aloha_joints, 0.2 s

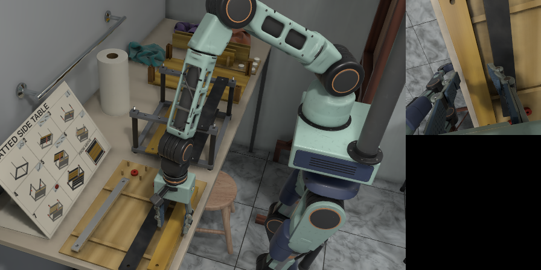R joints -25 54 21 108 -41 26 -14, 372 304 59, 0 0 -100, 100 -1 0, 62. Torso joints 444. Camera 135 1094 1049, 17 -76 -63, -96 -27 7
[-0.435, 0.945, 0.358, 1.880, -0.710, 0.452, -0.249, 0.45, 0.444]

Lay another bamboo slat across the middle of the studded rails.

[-0.442, 0.953, 0.351, 1.877, -0.715, 0.443, -0.244, 0.45, 0.444]
